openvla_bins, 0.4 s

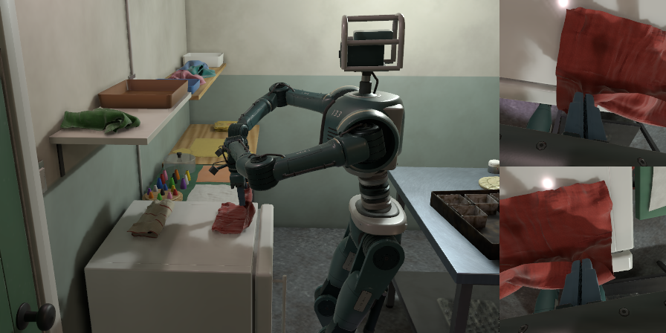R -22 71 1865, 10 96 26, 4 -27 96, 1. L -26 123 1714, 12 93 35, 9 -37 93, 2. Base. Camera 773, 0 -95 -32

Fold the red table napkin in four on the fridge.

144 140 130 127 130 123 3 144 140 130 129 130 123 4 128 128 128
